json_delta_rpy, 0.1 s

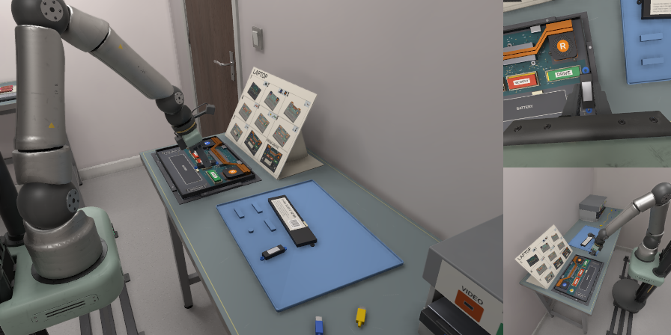R 447 195 109, 34 -3 -94, -8 -100 1, 19. Base. Camera 166 -793 648, 35 80 -49, 90 -43 -5

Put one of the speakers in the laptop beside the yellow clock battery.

{"arm": {"position": {"x": -3.5, "y": 27.0, "z": -0.4}, "rotation": {"roll": -0.1, "pitch": 0.0, "yaw": 0.4}, "grip": 0.10}}
